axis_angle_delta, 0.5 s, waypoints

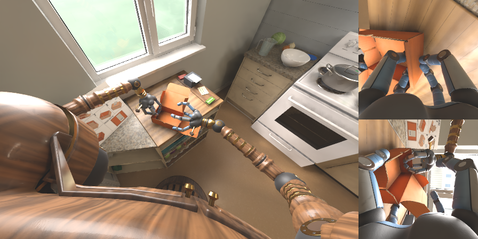R 560 177 132, 10 99 -10, 71 0 70, 151, tips 0 -101 177, 72 0 179, 0 69 179, -105 5 177. L 585 365 42, -4 -39 -92, -64 72 -28, 15, tips 0 16 172, 20 -2 174, 3 -18 174, -14 4 171. Base. Camera 103 24 816, 52 16 -84, 30 -96 0

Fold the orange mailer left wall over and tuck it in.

right position: 0.1 -0.1 0.0; rotation: -0.18 -0.67 -0.72 0.4; gripper: 13.6; thumb: 0.0 0.5 0.2; index: 0.0 0.0 0.0; middle: 0.1 -0.1 0.0; ring: 0.7 -0.5 0.2
left position: -0.1 -0.4 -0.3; rotation: 1.00 -0.09 -0.02 19.2; gripper: 0.0; thumb: 0.0 -0.7 -0.4; index: -1.6 1.0 -1.0; middle: -0.8 1.6 -1.0; ring: 1.3 -1.1 -0.8
base: 0.0 0.0 0.0
